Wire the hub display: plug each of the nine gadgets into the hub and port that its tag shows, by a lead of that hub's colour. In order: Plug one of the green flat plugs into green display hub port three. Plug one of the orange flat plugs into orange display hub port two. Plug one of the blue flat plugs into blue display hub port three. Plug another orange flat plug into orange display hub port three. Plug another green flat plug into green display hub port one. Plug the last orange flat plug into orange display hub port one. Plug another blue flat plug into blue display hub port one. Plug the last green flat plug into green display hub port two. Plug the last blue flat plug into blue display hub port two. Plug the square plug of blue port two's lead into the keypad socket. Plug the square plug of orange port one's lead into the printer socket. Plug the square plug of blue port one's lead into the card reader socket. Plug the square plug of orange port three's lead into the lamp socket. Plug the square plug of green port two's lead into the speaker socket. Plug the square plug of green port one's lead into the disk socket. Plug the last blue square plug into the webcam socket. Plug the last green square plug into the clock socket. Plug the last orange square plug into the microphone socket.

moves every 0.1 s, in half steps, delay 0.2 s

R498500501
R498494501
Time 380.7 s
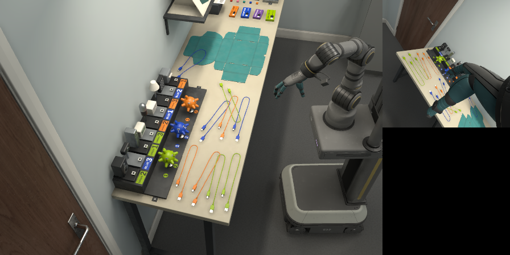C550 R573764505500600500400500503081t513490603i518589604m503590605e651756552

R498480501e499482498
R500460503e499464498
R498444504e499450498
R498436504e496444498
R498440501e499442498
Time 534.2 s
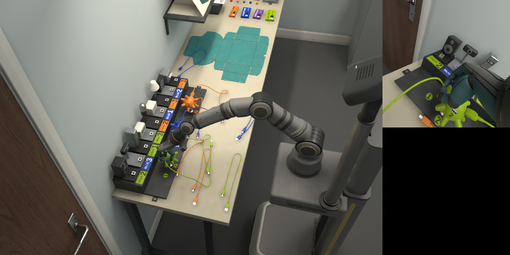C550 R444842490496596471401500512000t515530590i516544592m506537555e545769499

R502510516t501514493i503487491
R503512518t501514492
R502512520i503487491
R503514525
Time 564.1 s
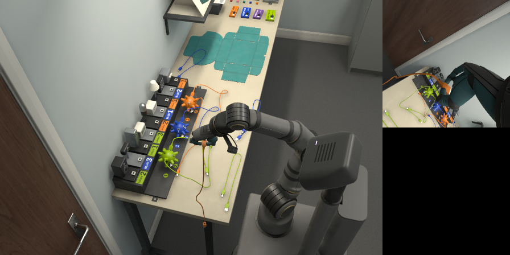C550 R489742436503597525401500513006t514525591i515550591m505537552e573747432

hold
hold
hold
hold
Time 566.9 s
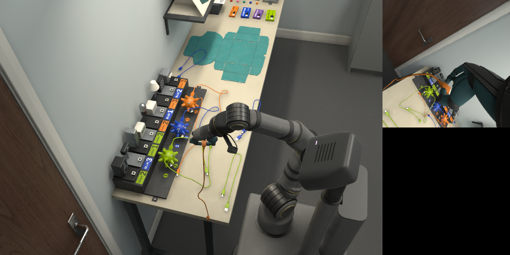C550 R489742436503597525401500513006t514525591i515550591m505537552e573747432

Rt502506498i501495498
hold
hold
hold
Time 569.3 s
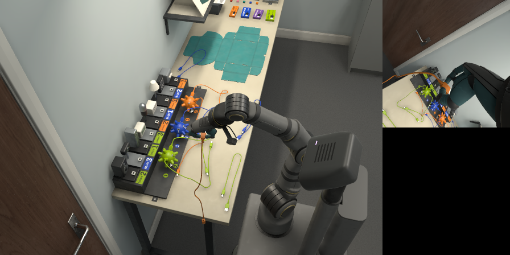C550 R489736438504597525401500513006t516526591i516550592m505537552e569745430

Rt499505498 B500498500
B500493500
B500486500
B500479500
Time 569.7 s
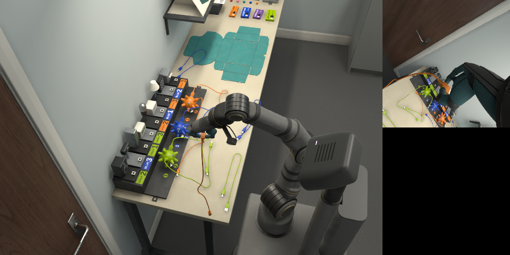C550 R489736438504597526401500513006t516526591i516550592m505537552e569745430

B500473500
B500467500
B500461500
B500456500
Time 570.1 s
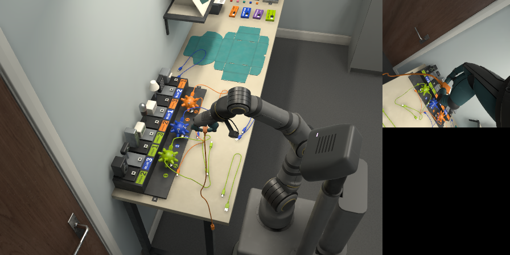C550 R491736446504597526401500513006t515526591i516550592m505537552e571745438

B499451500
B499446500
B500441500
B500438500
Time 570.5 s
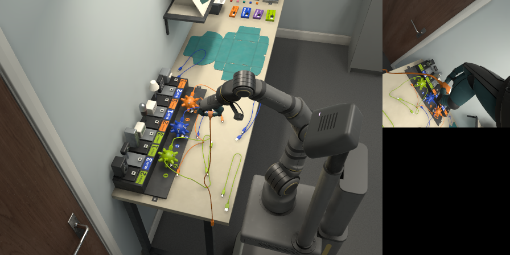C550 R497736463504597526401500513006t515526591i516550592m505537552e577745455

B500434500
B500431500
B500429500
B499427500
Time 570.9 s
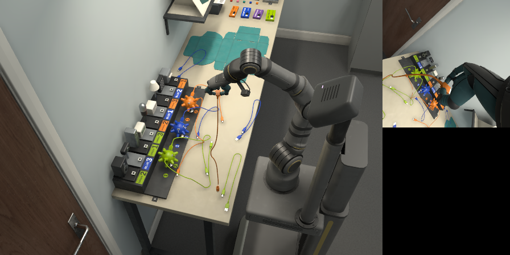C550 R504736488504597526401500513006t515526591i516550592m505537552e584745480

B499425501
B500424501
B500425500
B500425500
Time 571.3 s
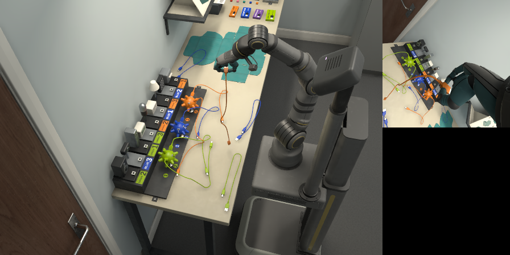C550 R514736518503597526401500513006t515526591i516550592m505537552e593745509

B500426500
B500427500
B499429500
B499431500
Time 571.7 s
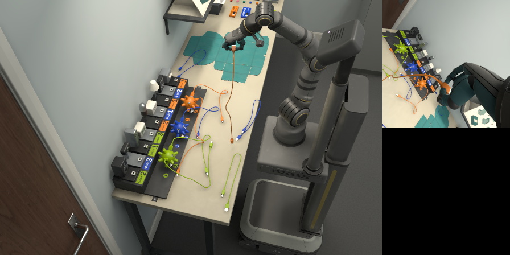C550 R523736548503597525401500513006t515526591i516550592m505537552e603745540

B500434500
B500438500
R496500501 B500442500
B500446500
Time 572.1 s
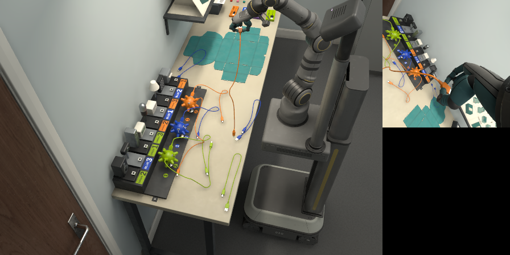C550 R532736576503597525401500513006t515526591i516550592m505537552e611745568

B500451500
B499456500
B499461500
Rt501505498i500494497 B500467500
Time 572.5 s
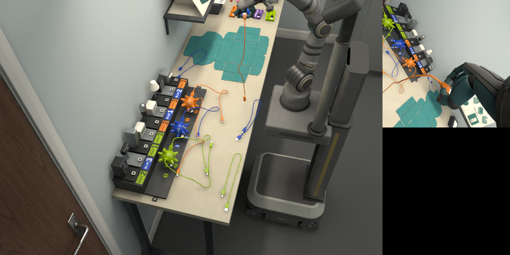C550 R539736599503597525401500513006t515526591i516550592m505537552e618745590

B500474500
B500480500
B500486500
B500492500
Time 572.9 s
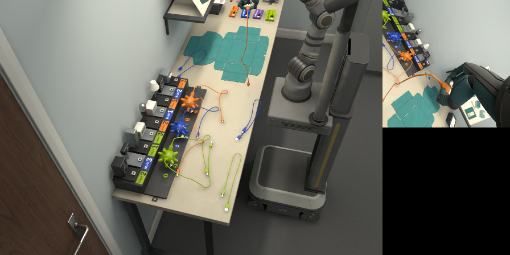C550 R543736613503597525401500513006t515526591i515550592m505537552e622745604

hold
hold
hold
hold
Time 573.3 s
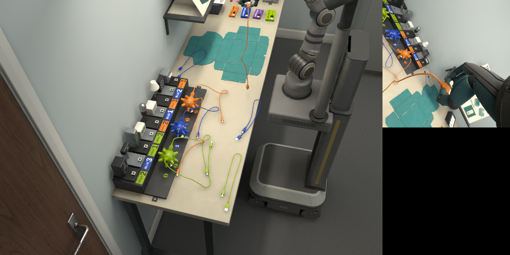C550 R544736616503597525401500513006t515526591i515550592m505537552e624745608

hold
hold
hold
hold
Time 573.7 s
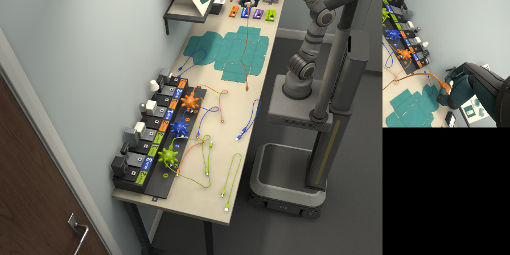C550 R544736616503597525401500513006t515526591i515550592m505537552e624745608

hold
hold
hold
hold
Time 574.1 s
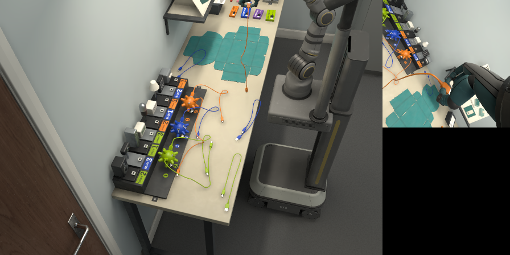C550 R544736616503597525401500513006t515526591i515550592m505537552e624745608

hold
hold
hold
hold
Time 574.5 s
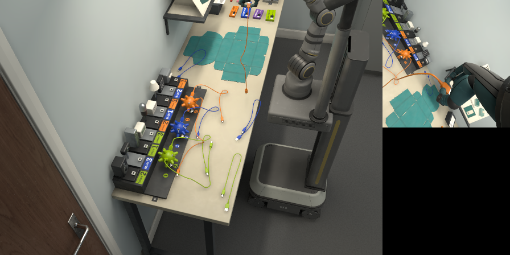C550 R544736616503597525401500513006t515526591i515550592m505537552e624745608

hold
hold
hold
hold
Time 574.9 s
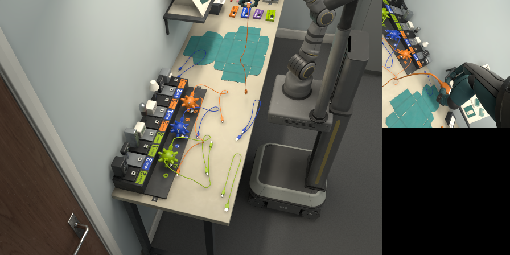C550 R544736616503597525401500513006t515526591i515550592m505537552e624745608

hold
hold
hold
hold
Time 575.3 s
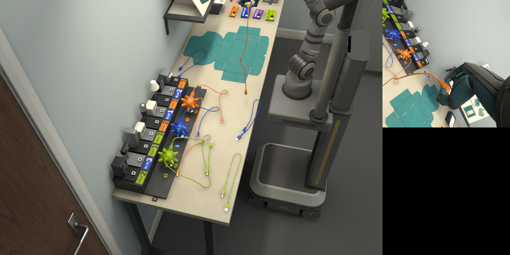C550 R544736616503597525401500513006t515526591i515550592m505537552e624745608

hold
hold
hold
hold
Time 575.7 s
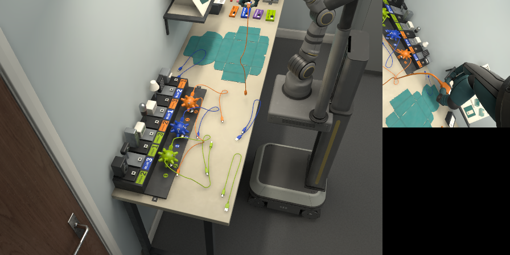C550 R544736616503597525401500513006t515526591i515550592m505537552e624745608

hold
hold
hold
hold
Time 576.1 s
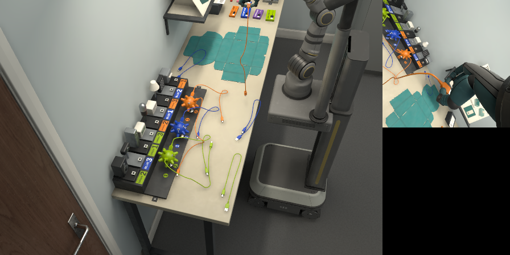C550 R544736616503597525401500513006t515526591i515550592m505537552e624745608

hold
hold
hold
hold
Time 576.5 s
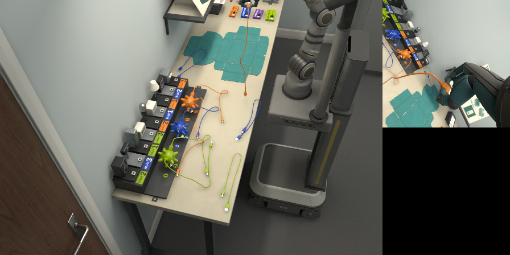C550 R544736616503597525401500513006t515526591i515550592m505537552e624745608

hold
hold
hold
hold
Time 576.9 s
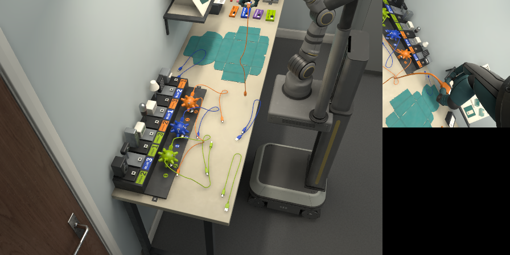C550 R544736616503597525401500513006t515526591i515550592m505537552e624745608

R497500502
R494500505 B498501500
R489500508 B495502500
R485500511 B493503500
R483498515 B491503500
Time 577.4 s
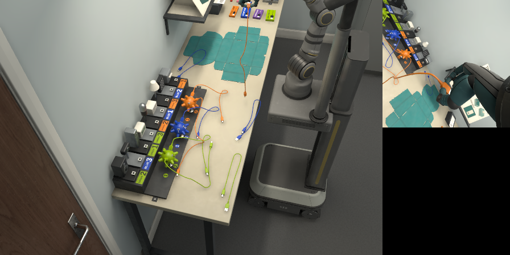C550 R544736616504597525401500513006t515526591i515550592m505537552e624745607

R475500520 B489504500
R472500523 B488505500
R470500524 B487505500
R466500525 B486505500
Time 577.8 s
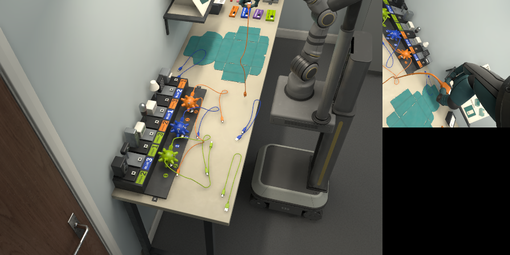C550 R544736615504597525401500513006t515526591i515550592m505537552e625745604

R466500527 B485506500
R466500527 B485506500
R464498526 B485506500
R466500527 B486505500
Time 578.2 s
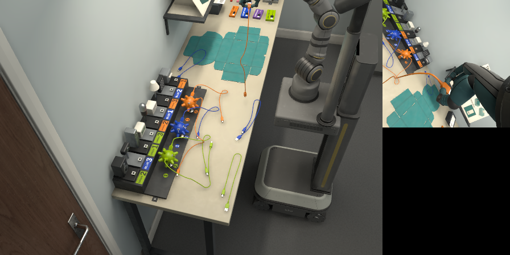C550 R545736615504597525401500513006t515526591i515550592m505537552e626744599

R467500526 B487505500
R469500525 B488505500
R472500523 B490504501
R477498516 B492503501
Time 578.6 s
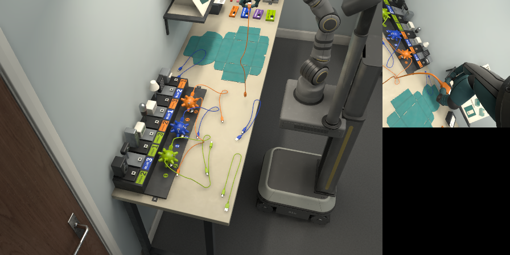C550 R545736615504597525401500513006t515526591i515550592m505537552e626743593

R482500516 B494502500
R487500512 B496502499
hold
hold
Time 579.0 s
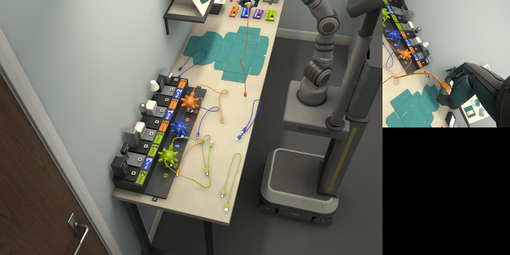C550 R544736616503597525401500513006t515526591i515550592m505537552e624743589

hold
hold
hold
R496514498
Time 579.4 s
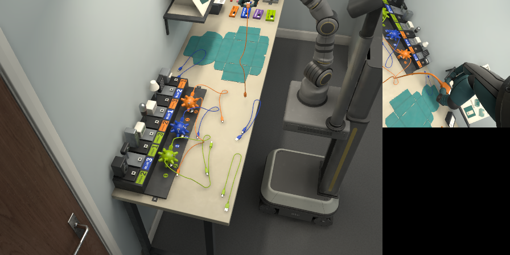C550 R543736616504597525401500513006t515526591i515550592m505537552e624743588

R492532496t499504499
R479554488i501495497
R467568482m500500501
R453574472
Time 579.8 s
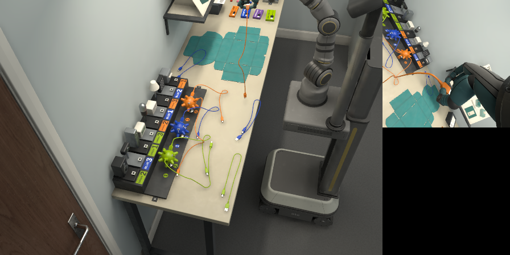C550 R543739615504597525401500513006t515526591i515550592m505537552e625743589

R444576467
R439574463500498500500t501504498
R439572463500496500500i501496498m500500501
R439572460
